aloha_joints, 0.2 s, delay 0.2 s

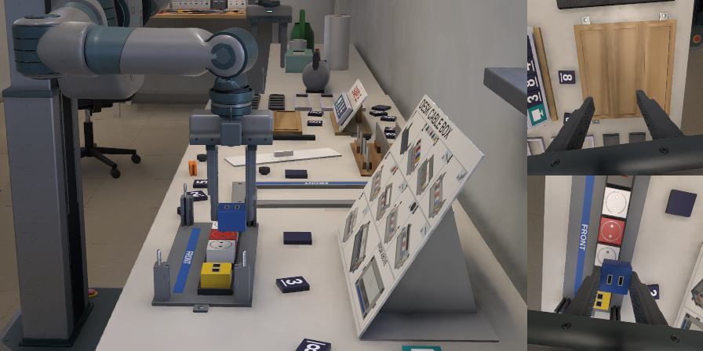R joints 98 91 -97 77 -90 91 -106, 418 -778 103, 0 1 -100, 100 5 0, 44. L joints 123 65 -116 130 -77 85 -23, 445 337 178, 0 0 -100, -99 -11 0, 70. Torso joints 600. Base. Camera 510 -2032 533, -3 96 -28, 100 3 0
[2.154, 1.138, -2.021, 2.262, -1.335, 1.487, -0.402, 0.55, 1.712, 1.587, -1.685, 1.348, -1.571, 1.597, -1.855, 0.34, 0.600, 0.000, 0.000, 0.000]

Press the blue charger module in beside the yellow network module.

[2.153, 1.138, -2.021, 2.262, -1.336, 1.488, -0.403, 0.55, 1.624, 1.596, -1.736, 1.260, -1.542, 1.462, -1.925, 0.27, 0.600, 0.000, 0.000, 0.000]
